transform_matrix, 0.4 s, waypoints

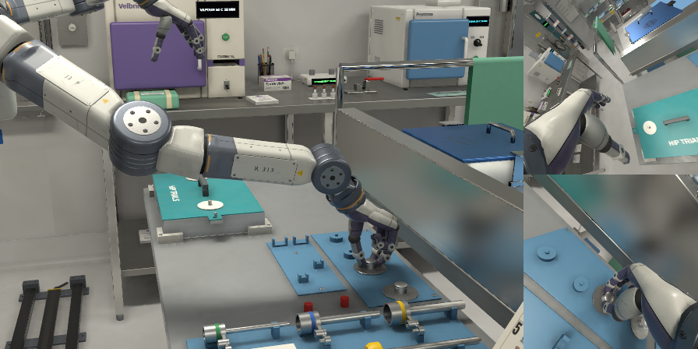R 668 -551 23, 0 0 -100, 100 -8 0, 15, tips 15 31 124, 24 60 125, 6 62 125, -10 40 64, -21 39 57. L 520 32 358, 0 0 -100, -100 0 0, 96, tips 15 12 123, 21 -106 124, 4 -106 125, -13 -107 122, -28 -104 102. Base. Camera -30 -1433 526, 45 85 -29, 88 -47 -1
right matrix: 0.084 0.996 -0.001 0.668 0.996 -0.084 -0.004 -0.551 -0.004 -0.001 -1.000 0.023; gripper: 0.015; thumb: 0.015 0.031 0.124; index: 0.024 0.060 0.125; middle: 0.006 0.062 0.125; ring: -0.010 0.040 0.064; little: -0.021 0.039 0.057
left matrix: 0.002 -1.000 0.000 0.520 -1.000 -0.002 -0.001 0.032 0.001 0.000 -1.000 0.358; gripper: 0.096; thumb: 0.015 0.012 0.123; index: 0.021 -0.106 0.124; middle: 0.004 -0.106 0.125; ring: -0.013 -0.107 0.122; little: -0.028 -0.104 0.102
base: 0.000 0.000 0.000

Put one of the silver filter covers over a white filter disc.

right matrix: 0.084 0.996 -0.001 0.668 0.996 -0.084 -0.004 -0.550 -0.004 -0.001 -1.000 0.049; gripper: 0.000; thumb: 0.016 0.041 0.121; index: 0.023 0.055 0.124; middle: 0.006 0.058 0.123; ring: -0.010 0.040 0.059; little: -0.020 0.040 0.054
